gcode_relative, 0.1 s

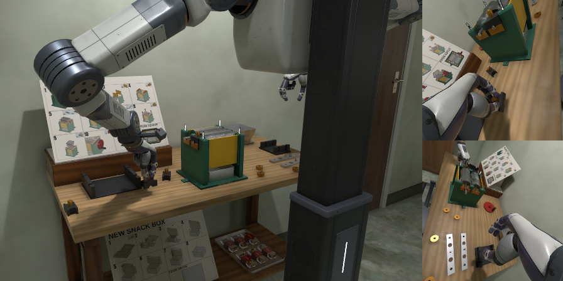R 406 -389 1048, 0 0 -100, 58 82 1, 39, tips 15 20 124, 23 73 125, 6 73 125, -10 41 66, -22 39 59. L 380 260 846, 0 0 -100, -68 73 0, 7, tips 15 -36 124, 24 -59 125, 6 -56 125, -10 -42 58, -22 -41 53. Base. Camera -586 644 1261, 81 -52 -28, -54 -84 1

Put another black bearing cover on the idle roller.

T2 G91 G1 X0.9 Y-3.1 Z3.9 A0.0 B0.0 C-1.0 S0.0
T2 M100 (thumb) -0.1 1.5 0.6
T2 M100 (ring) 0.2 1.3 2.2
